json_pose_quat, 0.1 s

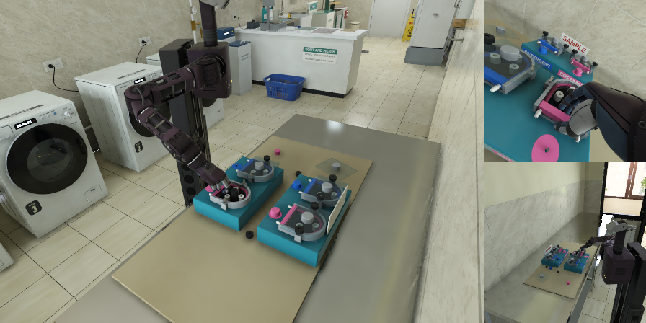R 187 -561 92, 12 20 -97, 90 -44 2, 19, tips 12 23 105, 20 55 105, 5 55 105, -8 35 48, -19 34 44. Base. Camera 399 -1299 691, -15 82 -55, 99 15 -5
{"arm": {"position": [0.187, -0.561, 0.092], "rotation": [0.052, -0.842, -0.527, -0.104], "gripper": 0.019, "thumb": [0.012, 0.023, 0.105], "index": [0.020, 0.055, 0.105], "middle": [0.005, 0.055, 0.105], "ring": [-0.008, 0.035, 0.048], "little": [-0.019, 0.034, 0.044]}, "base": [0.000, 0.000, 0.000]}

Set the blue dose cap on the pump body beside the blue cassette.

{"arm": {"gripper": 0.020, "thumb": [0.013, 0.023, 0.105], "ring": [-0.008, 0.034, 0.053], "little": [-0.018, 0.033, 0.048]}, "base": [0.000, 0.000, -0.001]}
